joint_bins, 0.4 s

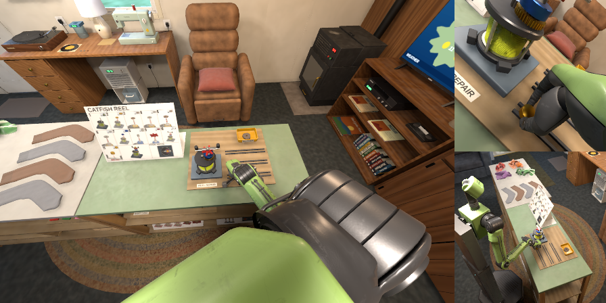R joints -15 12 111 -60 20, 401 -234 31, 0 0 -100, 98 -22 0, 10, tips 15 29 124, 15 64 125, 7 44 67, -10 41 59. Torso joints 816. Base. Head -31 56. Camera 111 -37 759, 48 -29 -83, -51 -86 0

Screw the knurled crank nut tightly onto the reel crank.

130 131 153 100 134 0 128 128 128 128 128 128 128 129 126 128 129 127 128 128 128 128 128 128
